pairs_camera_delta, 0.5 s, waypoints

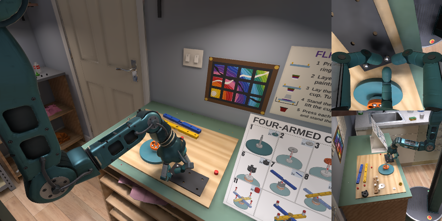R 20 229 639, 1 86 50, -100 5 -6, 20, tips 0 -18 137, 16 9 136, -16 9 136. Base. Camera 547, -1 -87 -50

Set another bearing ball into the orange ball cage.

position x=+0 y=+14 z=+8 rotation rx=+0.0 ry=+0.0 rz=-0.1 grip=-1 thumb thumb_x=+0 thumb_y=+1 thumb_z=+0 index index_x=-1 index_y=-1 index_z=+0 middle middle_x=+1 middle_y=+0 middle_z=+0 | base forward=+0 left=+0 turn_left=+0.0
